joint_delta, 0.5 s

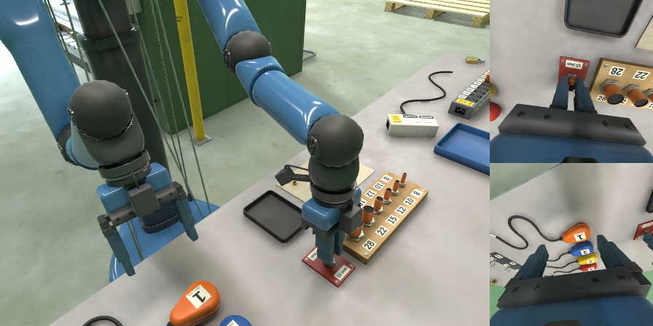R joints -4 28 105 0 -113 4, 619 -176 119, 35 3 -94, 0 100 3, 94. L joints -12 58 36 -1 -88 20, 735 79 39, 11 -1 -99, -14 99 -2, 16. Torso joints 626. Camera 982 -243 546, -66 42 -62, 56 83 -4

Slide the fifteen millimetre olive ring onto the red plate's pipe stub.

R500500499500500500500 L499510459499527501490
